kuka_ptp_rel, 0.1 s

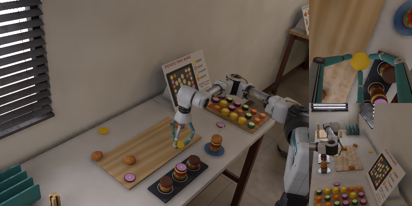R joints 91 42 -79 114 89 -99 -71, 567 -142 74, 0 0 -100, -79 61 0, 53, tips 0 -34 199, 29 17 199, -29 16 199. Torso joints 267. Base. Camera 436 1120 1113, 18 -82 -54, -96 -27 9

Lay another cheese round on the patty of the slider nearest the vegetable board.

PTP_REL {A1 0.44, A2 -0.70, A3 0.05, A4 2.77, A5 0.96, A6 -0.07, A7 3.59}
GRIP(39.0)
